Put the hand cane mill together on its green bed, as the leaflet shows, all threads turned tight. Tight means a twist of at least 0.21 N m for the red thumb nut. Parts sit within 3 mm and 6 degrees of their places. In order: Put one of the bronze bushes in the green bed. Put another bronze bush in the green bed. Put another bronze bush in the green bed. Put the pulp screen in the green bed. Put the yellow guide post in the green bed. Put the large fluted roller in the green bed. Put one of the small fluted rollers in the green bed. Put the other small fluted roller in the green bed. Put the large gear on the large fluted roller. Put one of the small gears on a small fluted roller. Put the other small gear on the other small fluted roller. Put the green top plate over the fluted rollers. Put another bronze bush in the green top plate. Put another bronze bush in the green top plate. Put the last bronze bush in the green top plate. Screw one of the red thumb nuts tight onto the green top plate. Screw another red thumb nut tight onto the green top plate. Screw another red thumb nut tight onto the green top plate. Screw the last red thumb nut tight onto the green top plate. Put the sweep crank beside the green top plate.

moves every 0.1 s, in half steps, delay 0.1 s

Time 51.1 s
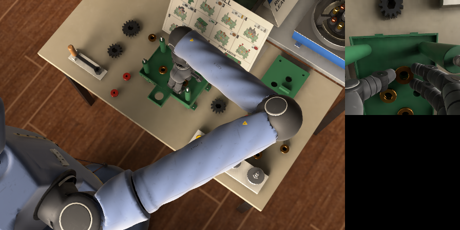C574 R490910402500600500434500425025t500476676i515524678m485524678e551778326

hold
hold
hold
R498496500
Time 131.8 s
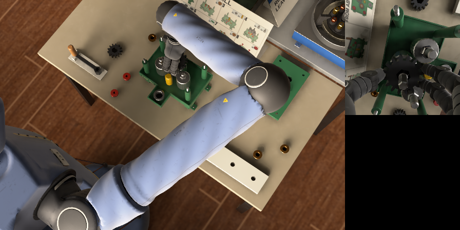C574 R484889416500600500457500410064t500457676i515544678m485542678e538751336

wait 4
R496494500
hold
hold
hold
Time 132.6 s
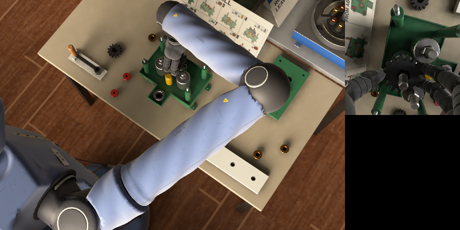C574 R484889416500600500457500410064t500457676i515544678m485542678e538751336

R496502500
R496510500
R498512500
R498508500
R496502498
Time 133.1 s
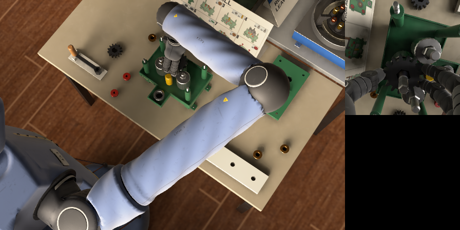C574 R484891416500600500457500410064t500457676i515544678m485542678e538753337

hold
hold
hold
R498500500t500511498i500491499m500493499
Rt500501500i500500501m500500501
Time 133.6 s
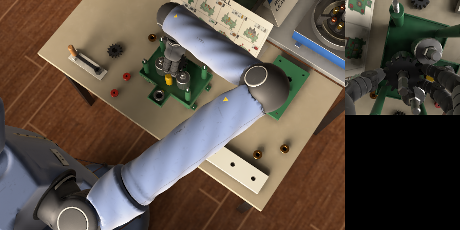C574 R484892416500600500457500410064t500457676i515544678m485542678e538753337

Rt500499500i500501500m500501500
Rt500498500i500503500m500503500
R496500498t500497500i500503500m500504500
Rt500495500i500505500m500505500
Rt500495500i500505500m500505500
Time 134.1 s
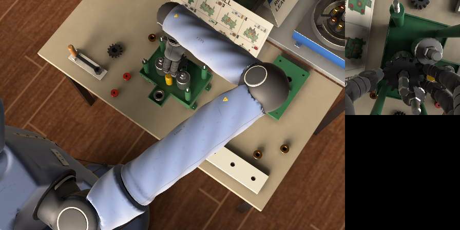C574 R484892416500600500457500410071t500453677i515547678m485546678e538753337

Rt500497500i500505500m500503500
Rt500499500i500505500m500501500
hold
hold
Ri500502501
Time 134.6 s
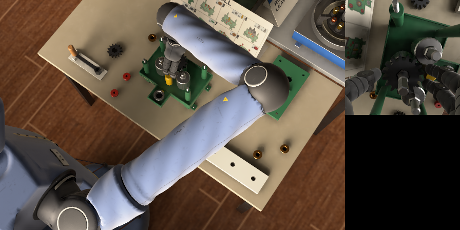C574 R484892416500600500457500410078t500450677i515552678m485549678e538753337

Ri500502501
R498498500
R498492500
R498482500i500501501
R498464498i500498500
R496444498i500496500
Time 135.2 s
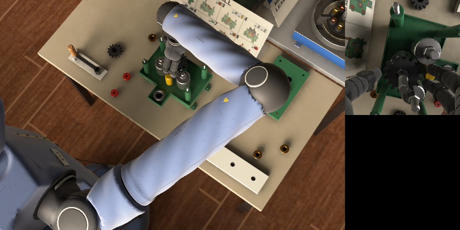C574 R484890416500600500457500410079t500450677i515553679m485549678e538753337

R504432486500498500500e501458470
R517432464500492500500
R535448445500486500500
R551476429498482500500
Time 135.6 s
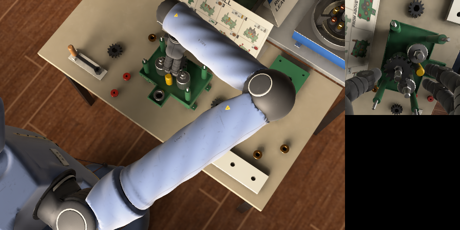C574 R488876409500600501462501407077t500450677i515550679m485549678e541742325

R561500421498480500500e537498419
R563508421500478500500e535502417
R561512423500478498500
R561518425498478498500e543536415
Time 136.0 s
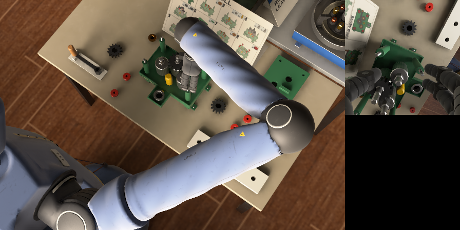C574 R501877394500600501476501403077t500450677i515550679m485549678e547742311

R561530431498478500500e547560415
R563548443498478500500
R555568463500478498500
R540582487500478498500
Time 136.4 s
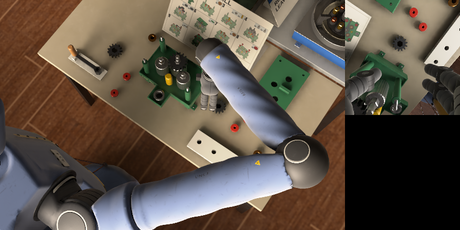C574 R516888380499600501495501400077t500450677i515550679m485549678e557754292

R530592503500478498500e510552518
R522596514500478498500e505552534
R518594518500482498500e503556540
R516590518500490498500e505558532
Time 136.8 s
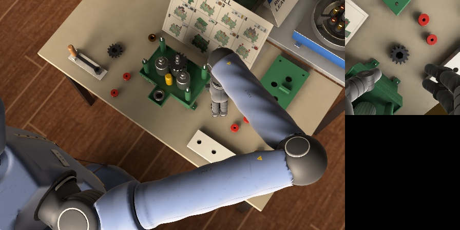C574 R522906381500600499509499400077t500450677i515550679m485549678e558762296

R512576514502496500500e506560520
R506558508e510566502
R500534504e510554492
R498512500502500498500e506530492
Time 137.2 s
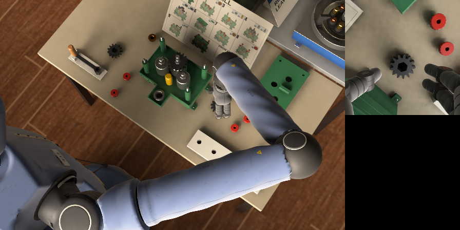C574 R525922384499600499512499401077t500450677i515550679m485549678e560777301

R496498502e502510498
hold
hold
hold
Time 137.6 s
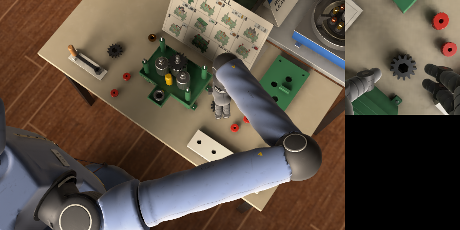C574 R524922384500600500513500401077t500450677i515550679m485549678e560777301

R496516498t500502500i500497500m500498500e504532496
R496534496t500504500m500497500e508556490
R496544496t500502500m500498500e506556494
R498538498t500504500i500497500m500497500
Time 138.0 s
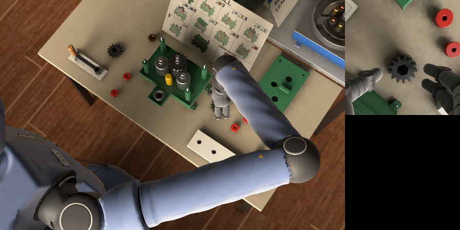C574 R524929384500600500513500401072t500452677i515547679m485547678e561785300

R494528498t500499500i500499500m500499500
R496516500t500499500
R498508500m500501500
hold
